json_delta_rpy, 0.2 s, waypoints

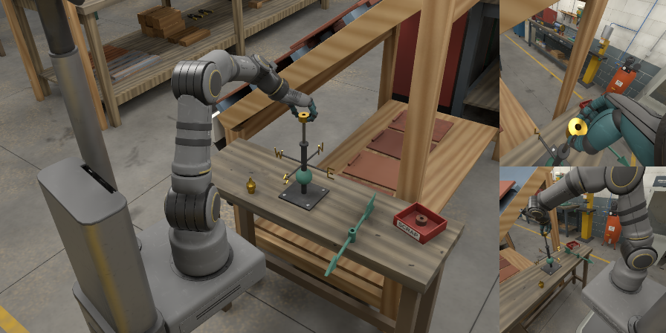R 546 127 1036, 36 15 -92, 42 -91 1, 24, tips 12 19 104, 18 55 105, 3 55 105. Base. Camera -363 -721 1758, 51 63 -58, 74 -67 -6

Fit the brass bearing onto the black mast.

{"arm": {"position": {"x": -0.1, "y": -0.5, "z": -7.4}, "grip": 0.11, "thumb": {"thumb_x": 2.1, "thumb_y": 21.8, "thumb_z": -6.1}, "index": {"index_x": -1.0, "index_y": -14.6, "index_z": -4.9}, "middle": {"middle_x": 0.9, "middle_y": -6.6, "middle_z": -2.2}}}
